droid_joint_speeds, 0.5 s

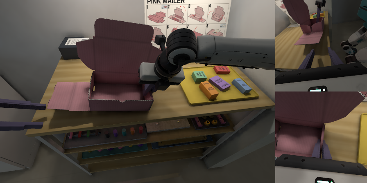R joints 88 40 -89 116 -108 76 -100, 482 -96 35, 34 18 -92, -1 -98 -19, 9. L joints 94 85 -112 100 -30 59 -96, 419 278 47, 16 -83 -53, -99 -15 -6, 60. Torso joints 255. Head -8 48. Camera 148 -11 422, 66 -9 -74, -14 -99 0

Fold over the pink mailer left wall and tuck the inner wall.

[0.01, -0.04, -0.02, -0.02, -0.02, 0.03, 0.01, 1.00, -0.17, -0.15, -0.06, 0.22, 0.23, -0.44, -0.21, 0.53, 0.005, 0.00, 0.00]
